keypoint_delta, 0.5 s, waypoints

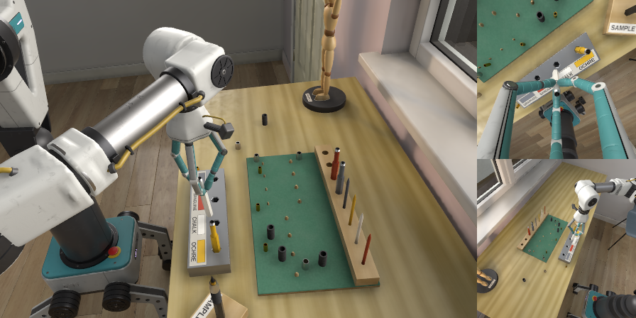R -116 535 540, 1 100 0, -88 1 -48, 5, tips 0 -8 198, 6 5 199, -10 6 199. Base. Camera 1411, -5 65 76, 100 8 0

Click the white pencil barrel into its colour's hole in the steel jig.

R510503492495501497503501502t500509497i485494494m515491493 B500500500
